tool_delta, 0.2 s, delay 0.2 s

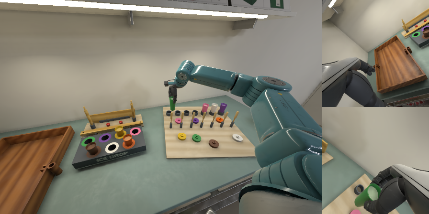R 74 317 575, 0 100 0, -17 0 98, 31, tips 15 21 124, 25 67 126, 6 67 125. L -485 187 -104, 0 100 0, 62 0 -79, 96, tips 15 12 123, 21 -106 124, 4 -106 125. Base. Head -38 33. Camera 503, 0 54 84, 100 0 0

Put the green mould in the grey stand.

R602474498501501478485t501514497i499491498m500496499 L500500500
